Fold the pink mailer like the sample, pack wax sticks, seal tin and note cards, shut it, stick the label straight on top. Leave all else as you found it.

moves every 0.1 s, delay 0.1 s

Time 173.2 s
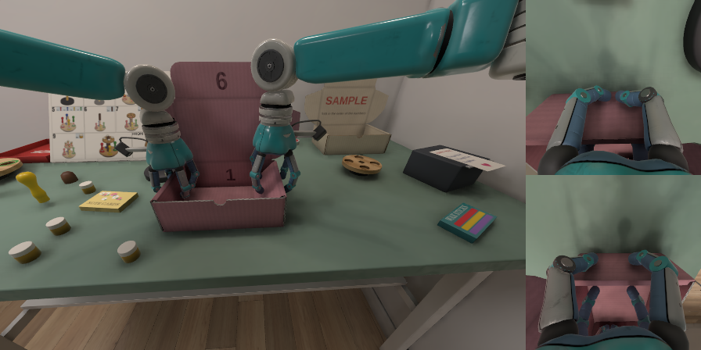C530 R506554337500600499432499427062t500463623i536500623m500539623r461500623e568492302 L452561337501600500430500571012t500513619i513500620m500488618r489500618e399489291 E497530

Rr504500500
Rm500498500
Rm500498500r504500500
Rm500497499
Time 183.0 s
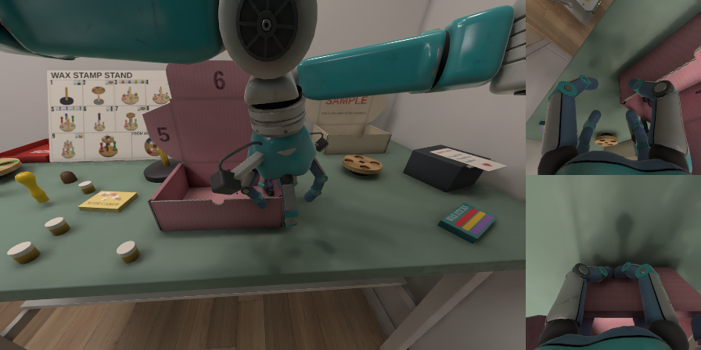C530 R508560337500600500432500427014t500490620i511500619m500517618r484500618e569495301 L508546310514597520401515497060t500536623i536500623m500463623r463500624e428488297 E497530

Ri496502499m498498500r501502500 L499506499
Ri496502498m498498499r502502499 L499509499r501500500
Ri496502498m497498499r502502499 L499510499
Rt499502499i497502498m497498499r502502499 L499511499
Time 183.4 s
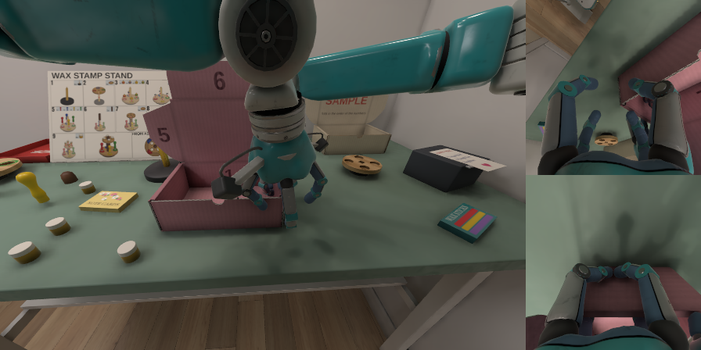C530 R508560338500600500432500427013t500489620i511500619m500516618r484500618e569495301 L508547310515597521401516497060t500536623i536500623m500463623r463500622e428489297 E497530

Ri497502499m497498499r502502499 L499511499
Ri497503499m497498499r502502499 L499512499r502500503
Rt499502499i498503499m497498499r502502499
Rt499502499i498503499m497498499r502503499 Lr502500504
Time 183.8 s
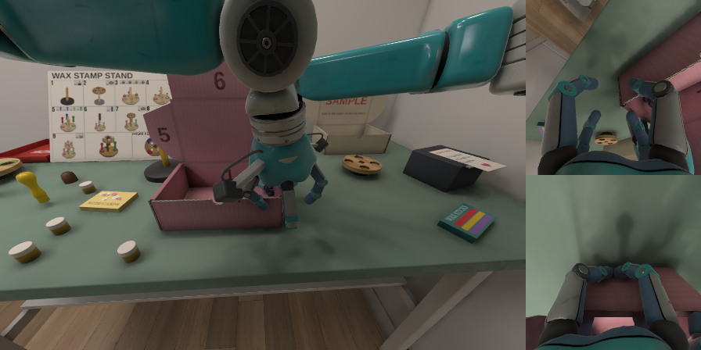C530 R508560338500600500432500427013t500489620i511500619m500516618r484500618e569495301 L508547311515596523401516498060t500536623i536500623m500463623r463500621e428489297 E497530

Rt499502499i498503499m497498499r502503499
Rt499502499i498503500m497498499r502503499
Rt499502499i498503500m497498499r503503499 Lr502500504
R500500501500500500500t499502499i498503500m497498499r503503499 Lr503500504
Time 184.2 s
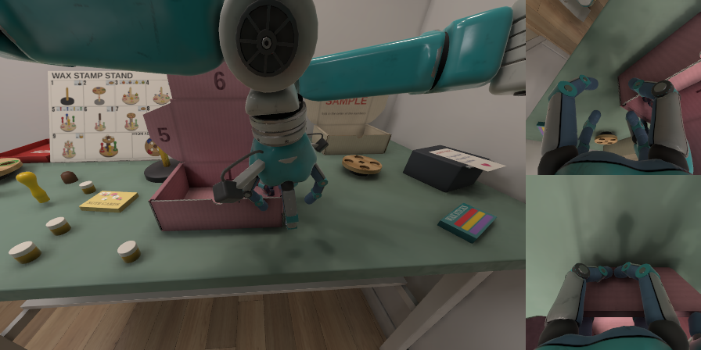C530 R508560338500600500432500427014t500489620i511500619m500516618r484500618e569495301 L508547311515596523401516498060t500536623i536500623m500463623r463500621e428489297 E497530

Rt499502499i498503500m496498499r503503499
Ri498503500m496497499r503503499 Lr503500504
Rt499502500i498503500m496497499r503503499
R500500501t499502500i498503499m496497499r503503499
Ri498503499m496497499r503503499
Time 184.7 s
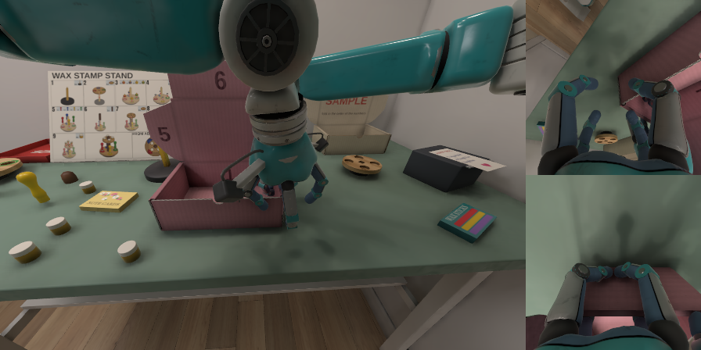C530 R508560338500600500432501427014t500489620i511500620m500517618r484500618e569495301 L508547311515596524401516498060t500536623i536500623m500463623r463500623e428489297 E497530

R500500501t499502499i498503499m496497498r504503498
Rt499502499i499503499m496496498r504503498
Rt499501499i499503499m496496498r504503498
Ri499502500m498498499r502502499
Rt500501500i499500500m499500500r500501500
Rt500499500i501500500m500502500r498500500
Rt500497500i503500500m500503500r497500500
Rt500496500i504500500m500504500r496500500
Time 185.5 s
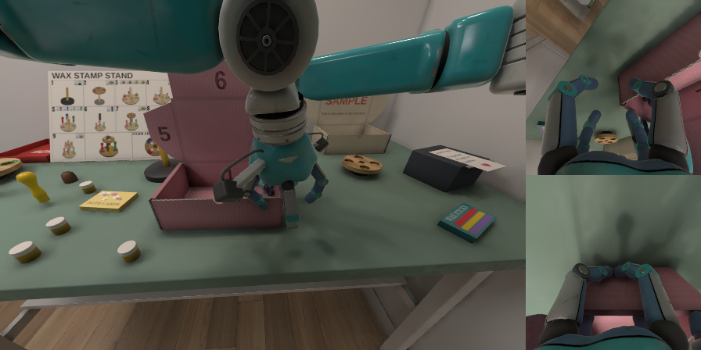C530 R508560338500600500432500427015t500489620i512500620m500517618r483500618e569495301 L508547311515596524401516498060t500536623i536500623m500463623r463500623e428489297 E497530

Rt500488501i512500501m500509502r491500502
Rt500479502i521500502m500519504r481500504 Lr502500503
Rt500481502i519500502m500517504r483500504
Rt500488502i513500502m500511503r489500503
